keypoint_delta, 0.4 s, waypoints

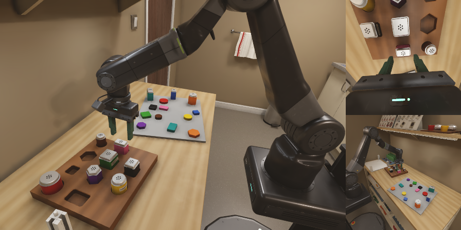R -146 396 538, 0 100 0, -94 0 35, 56. Camera 497, 4 50 87, 100 -8 0

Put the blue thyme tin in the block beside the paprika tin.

R553476645480500485520499518
